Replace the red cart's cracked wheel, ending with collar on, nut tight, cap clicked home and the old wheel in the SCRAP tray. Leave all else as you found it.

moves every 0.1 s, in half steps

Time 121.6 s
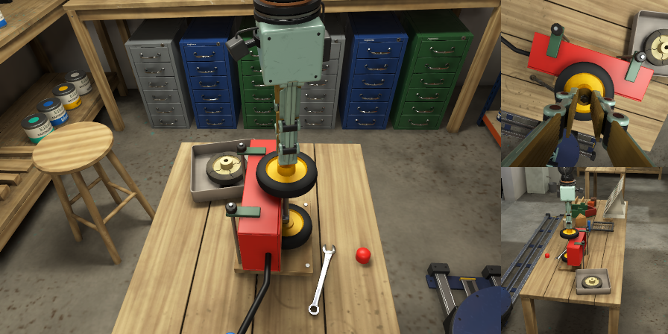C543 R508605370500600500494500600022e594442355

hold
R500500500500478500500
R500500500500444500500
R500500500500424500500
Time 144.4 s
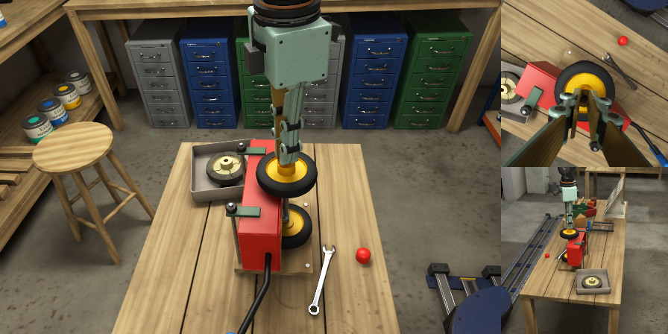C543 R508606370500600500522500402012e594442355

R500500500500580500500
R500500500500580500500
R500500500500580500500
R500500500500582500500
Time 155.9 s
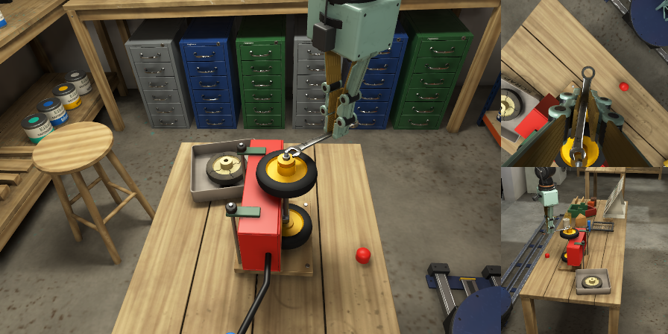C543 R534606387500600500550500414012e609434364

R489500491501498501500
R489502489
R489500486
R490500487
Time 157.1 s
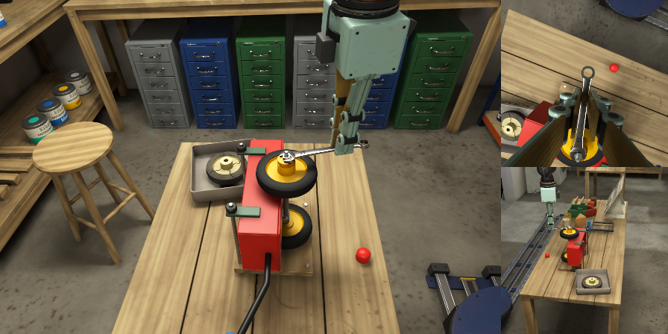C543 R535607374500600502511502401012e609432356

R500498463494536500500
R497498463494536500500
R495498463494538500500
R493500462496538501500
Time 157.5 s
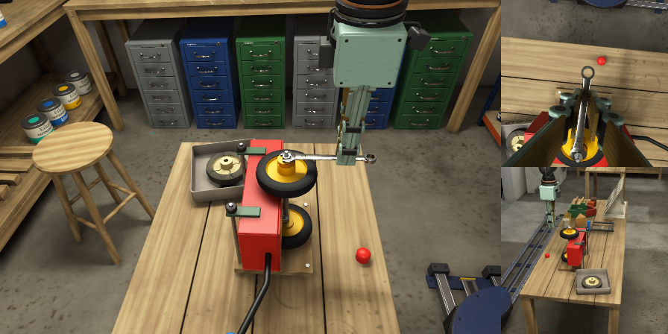C543 R535607368501600502486502401012e609432352

R490500465496538501500
R487498465496538501500
R485498465494538503500
R482500465494538503500
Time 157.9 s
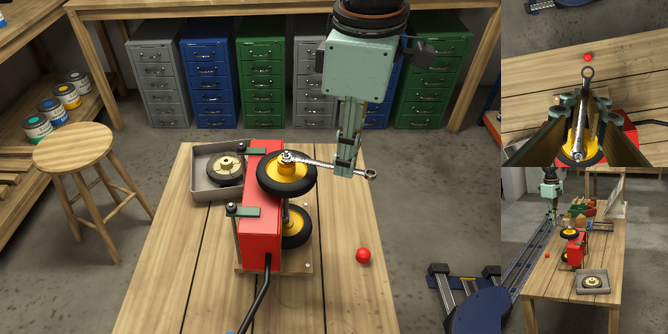C543 R533607360501600502460502409012e608432348

R480498466496540501500
R476498467496540501500
R475500469494540503500
R472500472496540504500
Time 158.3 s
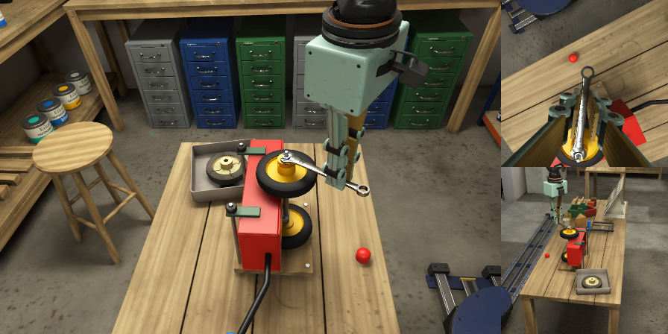C543 R528607353502600501433502426012e606433345

R469500472496540504500
R466500474496540504500
R466498477496540504500
R462498479496542504500
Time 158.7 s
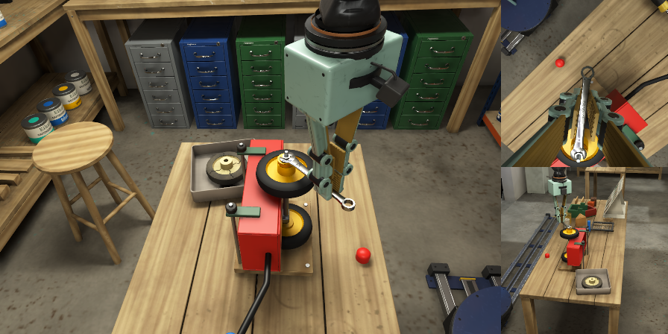C543 R523607348502600501415503447012e602436343

R462500481497542506500
R459500484497540506500
R460500488497540506500
R462500490497538506500
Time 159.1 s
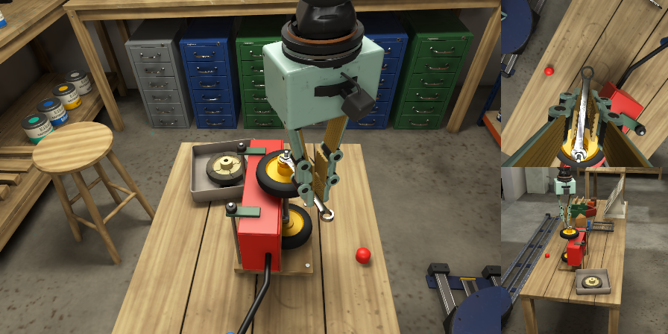C543 R516607345503600501404503472012e598438341

R468500493499530507500
R475500497499522507500
R482500498
hold
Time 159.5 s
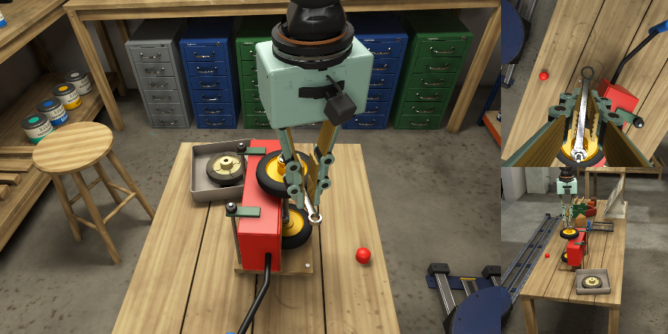C543 R514607344502600500402502482012e596439341

hold
R494498503500500503500
R500498503500494503500
R507500504500488503500
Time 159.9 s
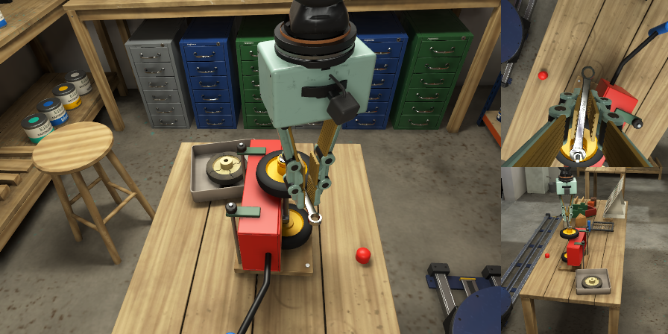C543 R514607344500600499402500480012e597439341

R511500503500486503500
R511498492500492500500
R516498476
R521500462
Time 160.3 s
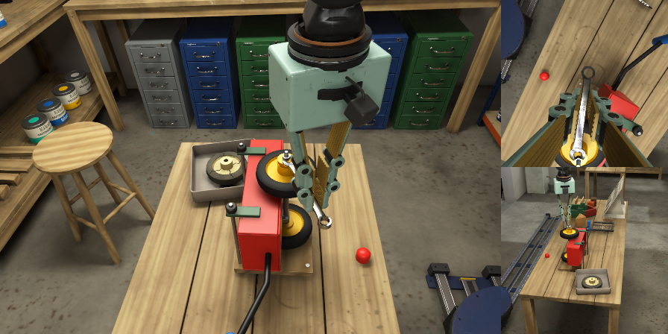C543 R517607342500600499403500475012e599437340

R527502453501502499500
R536508437500510500500
R544520423499518499500
R544540425499524499500
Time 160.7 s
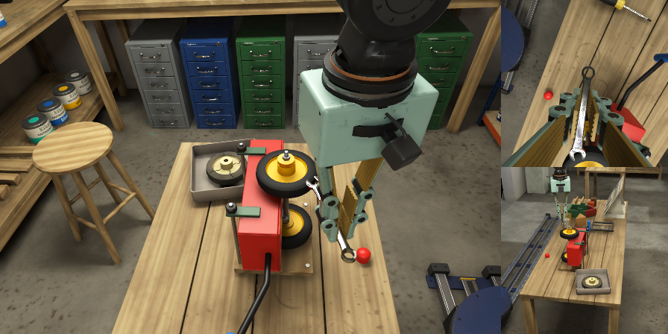C543 R524609329500600501402500482012e602435332

R537562441499526499500
R523586469496526499500
R509600494496528499500
R494606517497528500500
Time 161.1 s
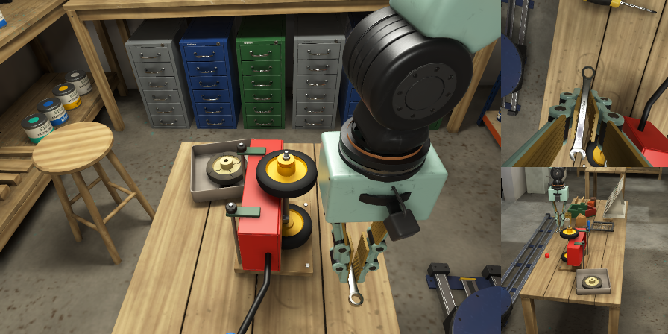C543 R529629321501600500400501505012e593442327

R487604530499528501500
R483598539500528503500
R480598545500528503500
R477596548501528501500
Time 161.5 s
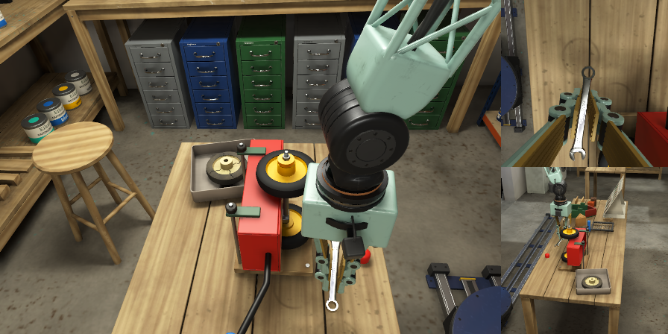C543 R526651330501600499403502526012e576457332

R477594545501526501500
R484580532503516503500
R490564518501506504500
R497544508
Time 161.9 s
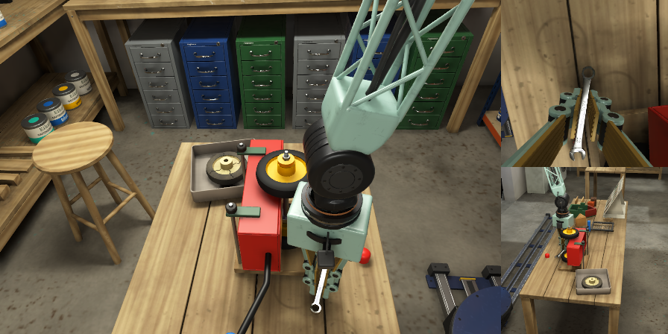C543 R523667335501600499407501536012e563471336

R500526506503502503516
R500510503
R500502500
hold
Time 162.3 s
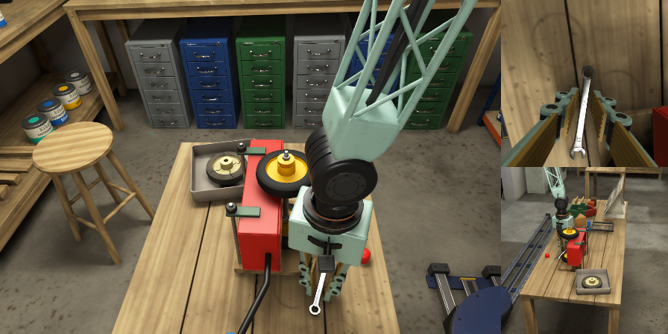C543 R523669336500600500407500536027e561473336

hold
hold
R499486501
R500464500499498499503
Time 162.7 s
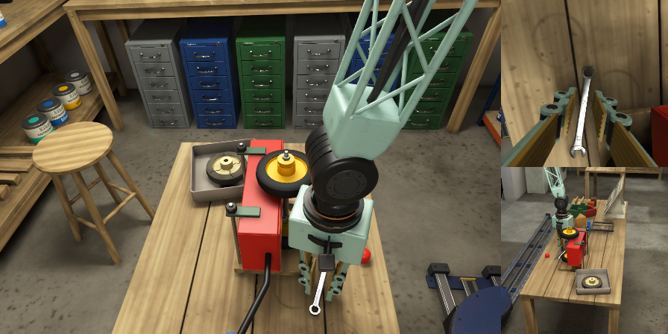C543 R523667336500600500407500536028e562472336

R514444497496498499500
R530438493494498497508
R545440492487496493500
R557446489479494490506
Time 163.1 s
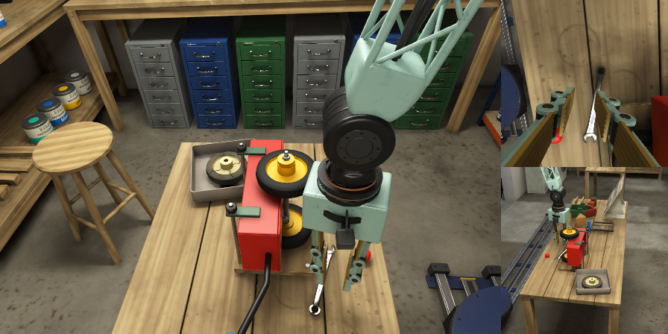C543 R530654334502600494406504534039e571461338

R561454490472496489500
R567456491468498490505
R569460493463500491500
R571462495460504494505
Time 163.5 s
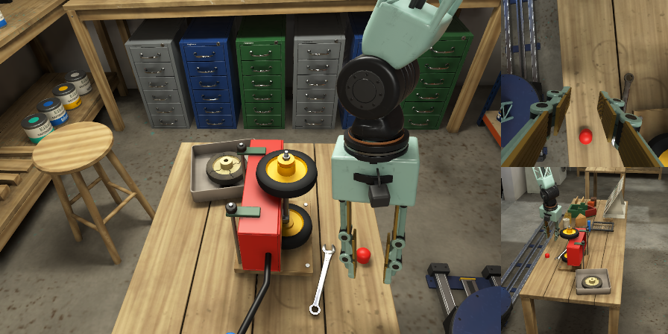C543 R545645333507596472406516531050e579454349

R568468500459508498500
R565474506460512503500
R561484516463518503500
R554494523466520505500
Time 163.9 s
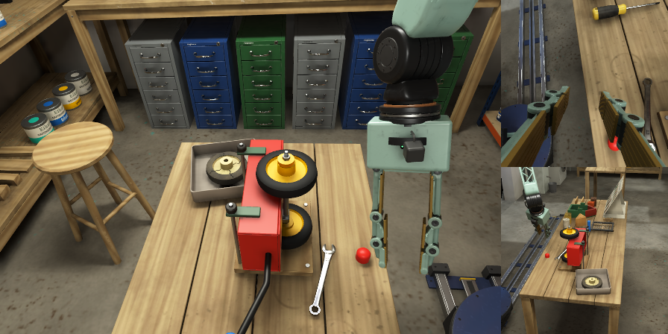C543 R558640335499585448409521536052e585452367

R542506534470524507500
R527518541474526508503
R508528548477526511500
R494536551483526517500
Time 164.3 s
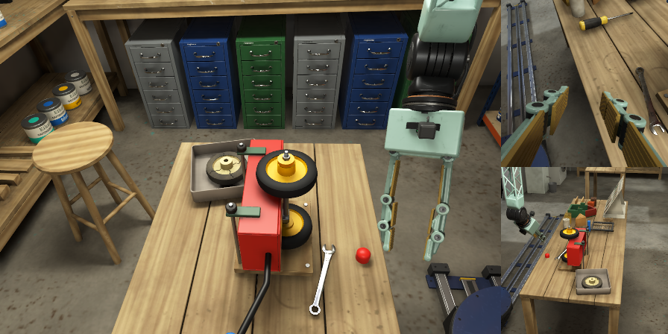C543 R563643343483575436415521547055e584461392

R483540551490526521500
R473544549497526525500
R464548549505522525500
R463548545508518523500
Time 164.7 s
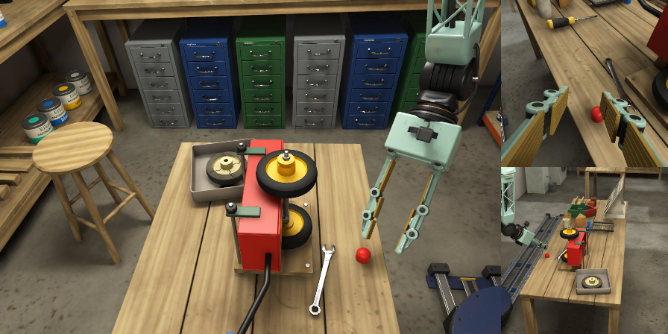C543 R556654355457567440422507563055e581478412

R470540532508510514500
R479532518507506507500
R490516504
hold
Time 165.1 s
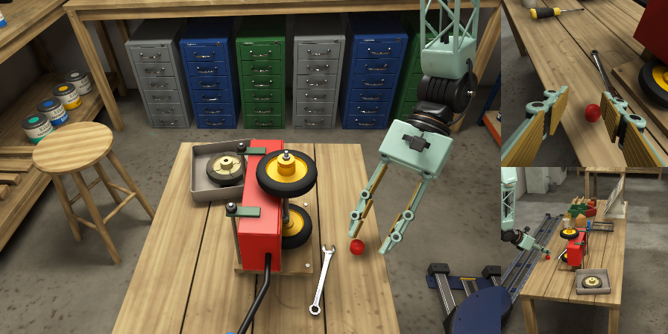C543 R552659358452567443424501565055e578486417

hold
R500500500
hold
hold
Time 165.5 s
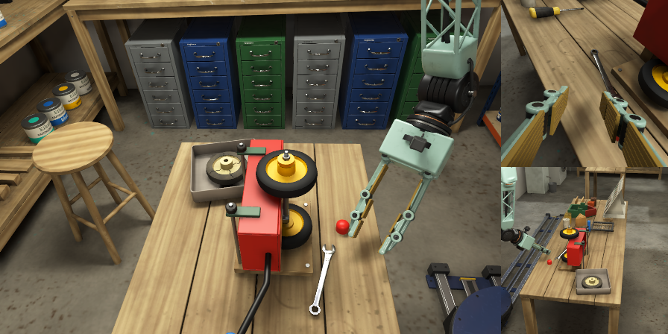C543 R552659358451567444425500566055e577486417

hold
R496492507
R493486518
R486486542
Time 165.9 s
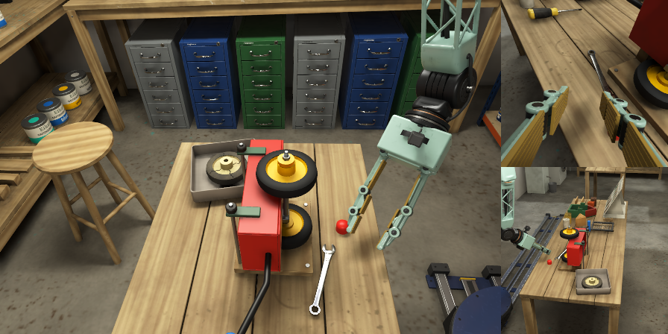C543 R551657361451567444425500566055e579484417

R480492562
R475500572
R474508568
R478512547501500501500
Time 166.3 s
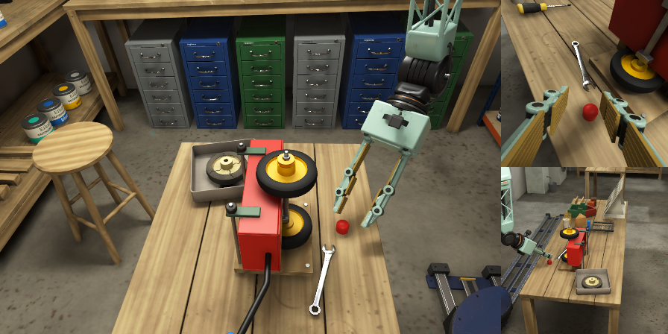C543 R546658376452567443424501565055e585483424

R484512524
R493508507
hold
hold
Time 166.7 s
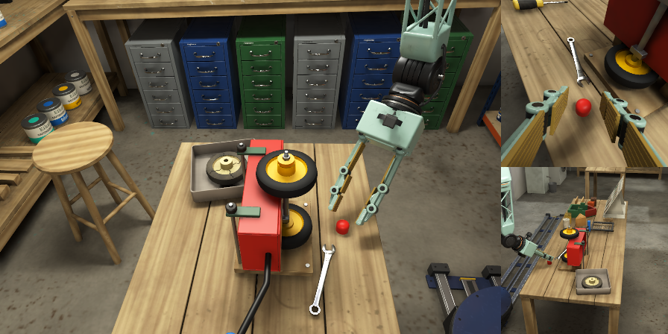C543 R545659377452567444424500565055e585485425

hold
R494512497
R492524494
R489532491
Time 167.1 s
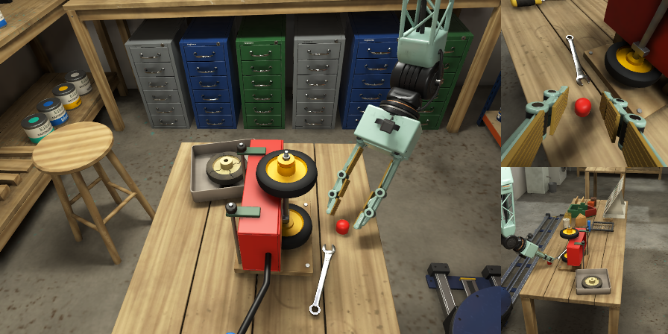C543 R543663376452567444424500565055e583487425

R492530491
R493524493
R496514496
R499506499
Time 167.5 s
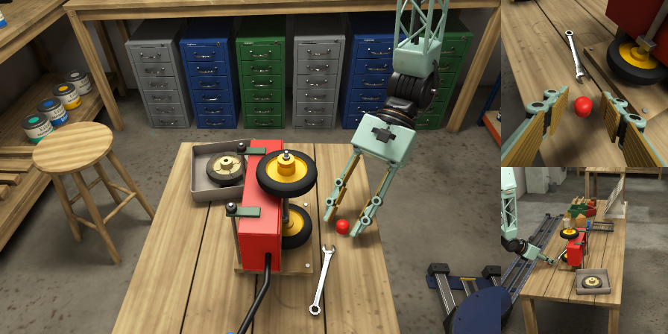C543 R542667375451567444424500565055e579492426

hold
hold
R500500500500500500460
R500500500500500500460
R500500500500500500460
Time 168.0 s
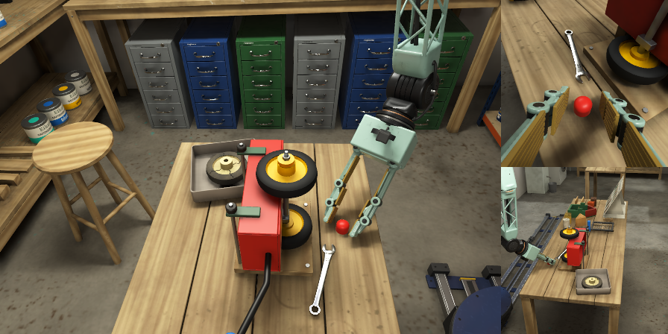C543 R542667375451567444424500565053e579493426

R500500500500500500460
R500500500500500500466
hold
hold
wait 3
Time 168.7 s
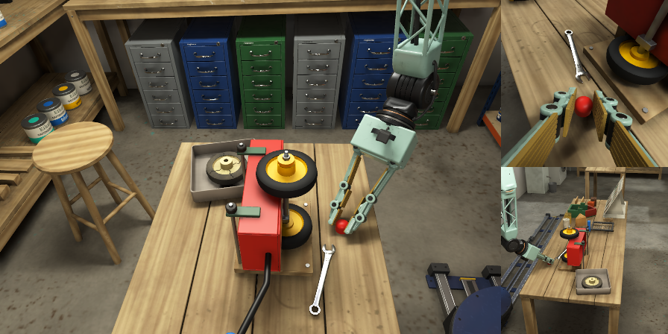C543 R542667375451567444424500565028e579492426

R500484500
R500464500
R501438499501502499500
R499420499500504500500
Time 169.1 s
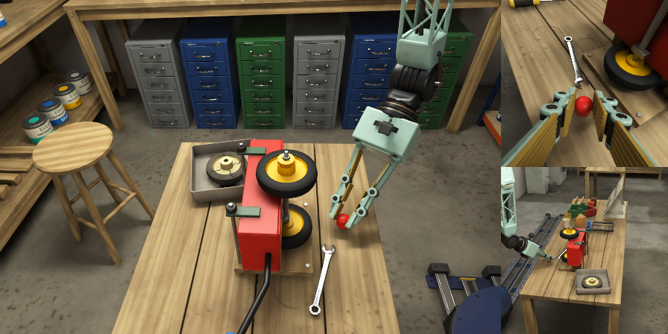C543 R542662375451567444425500566028e583485423

R496404499500506500500
R493398499497508500500
R490396499497510500500
R487396499499510501500
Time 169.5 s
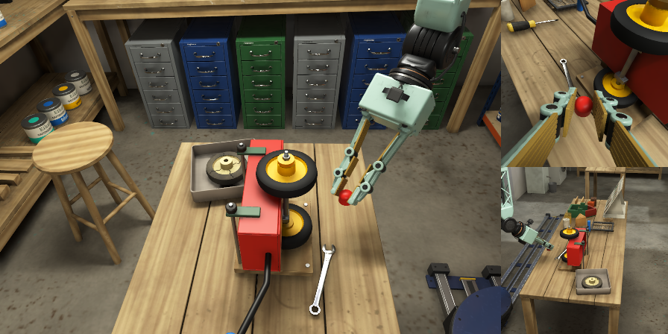C543 R541641375448568448429500570028e594463411

R483398497499510501500
R477398497499512501500
R469400497497512503500
R463402497497510503500
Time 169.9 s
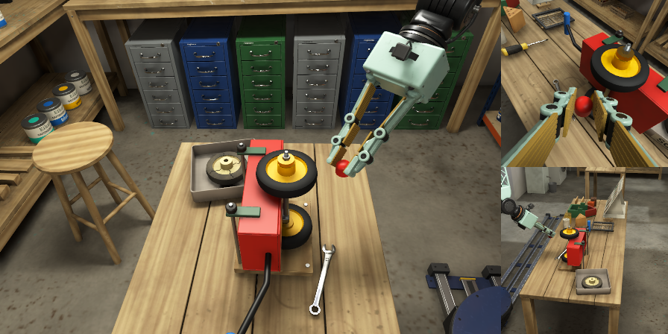C543 R536616374443568453436500577028e608444396

R453408495499510501500
R443414494499512501500
R428430490500512503500
R417448490500512503500
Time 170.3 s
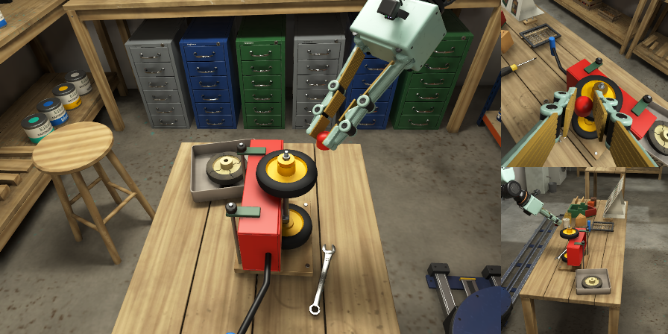C543 R524598373440568458442501582028e618433382

R415478491499510504500
R427502491499508504500
R453520495
R482526498
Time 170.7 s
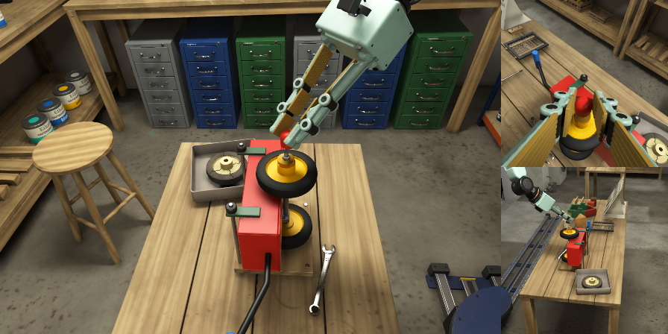C543 R510596371439568460446501584028e612435378

R499516501
hold
hold
R500502500
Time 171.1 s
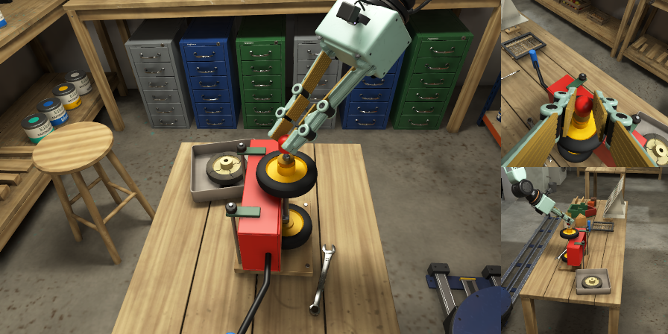C543 R509598371437567461447500585028e610437379

hold
hold
R500514500
R500526500
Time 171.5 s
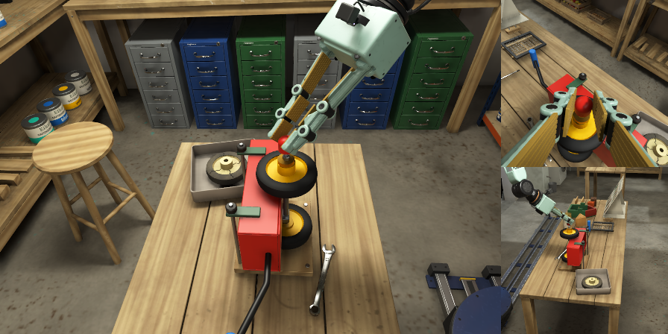C543 R509599371437567461447500585028e609437379

R497528500
R500520500
R500518500
R500518500
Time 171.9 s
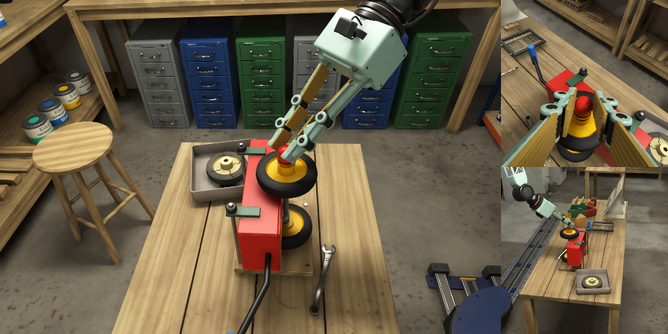C543 R509604371437567460447500585028e606440382

R500520500501500499500
R497526500
hold
hold
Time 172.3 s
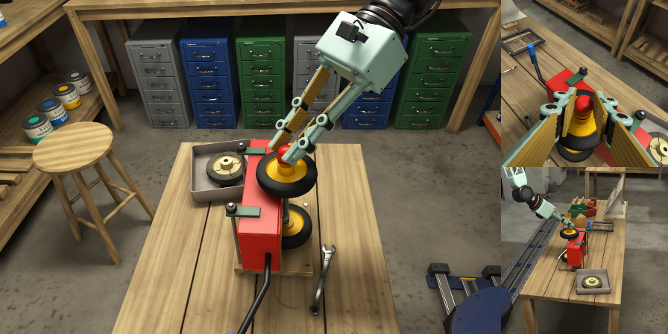C543 R509605371436566461447500585029e605441382

hold
hold
R500512500
R500508500
R500502500
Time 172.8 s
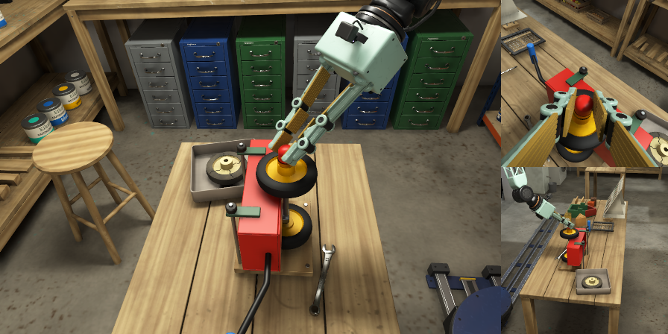C543 R509605371436566461447500585028e605441382

R500498500
hold
hold
R499496501500500500535
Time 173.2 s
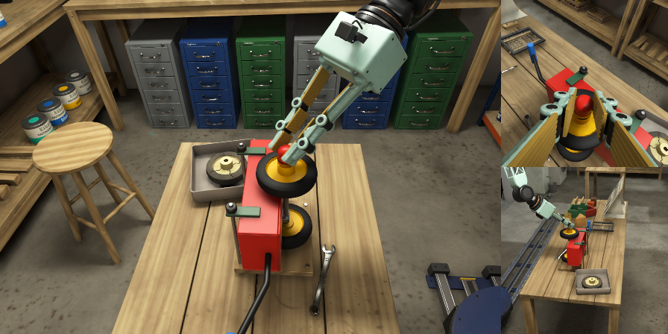C543 R509605371437567461447500585028e605441382

hold
hold
hold
hold
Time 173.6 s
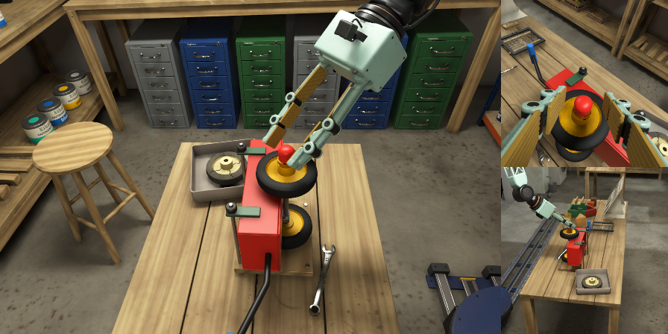C543 R509605371437567461447500585063e605441382

hold
R504494501
R511482506
R521462513
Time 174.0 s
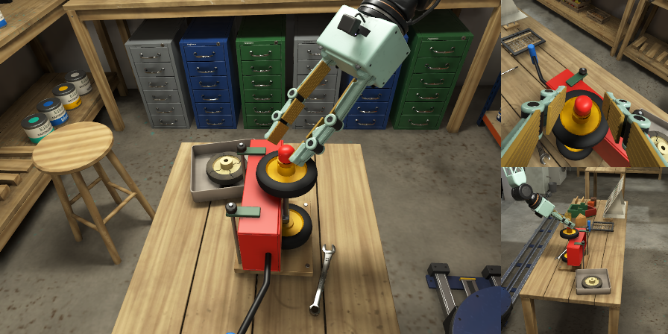C543 R510603372437567461447500585064e607439381

R530448519
R535438521
R535434521
R534436520
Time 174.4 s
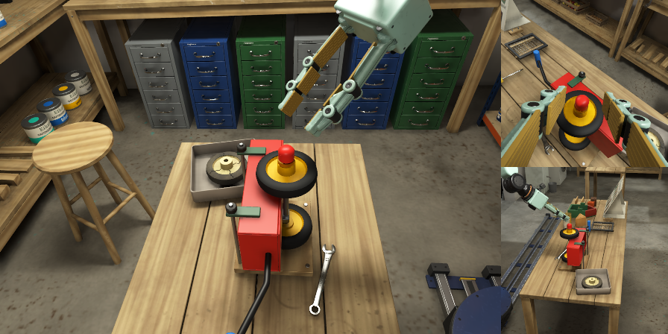C543 R517588377436567461447499585064e621431379

R534436520
R528446517
R521462513
R511480509
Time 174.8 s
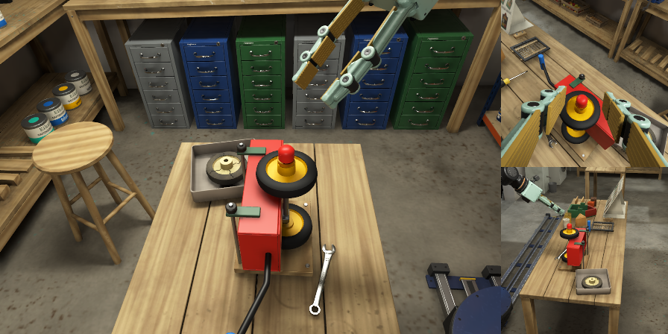C543 R523578380437567461447499585063e633425375

hold
hold
hold
hold
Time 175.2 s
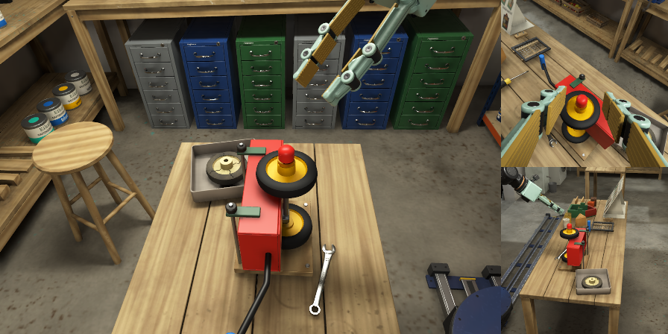C543 R523578380437567461447500585063e633424375

hold
R500500500
hold
hold
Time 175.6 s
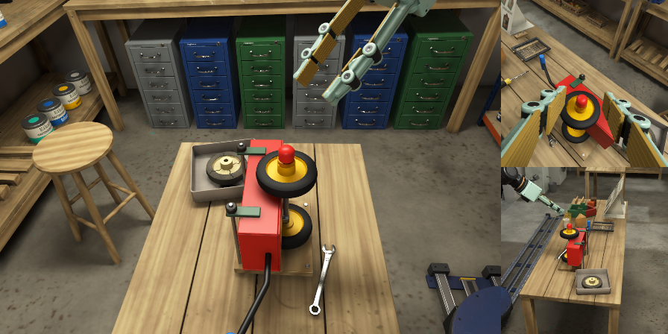C543 R523578380437567461447500585063e633424375

hold
hold
hold
hold
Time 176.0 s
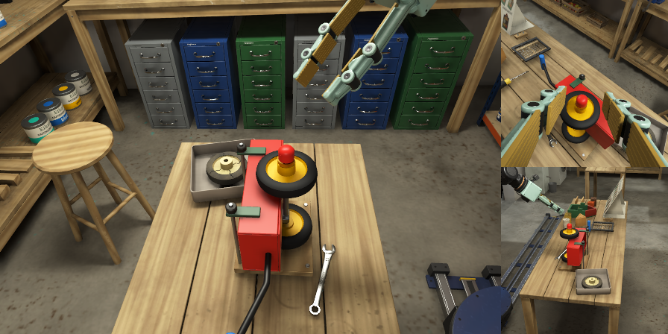C543 R523578380437567461447500585063e633424375

done
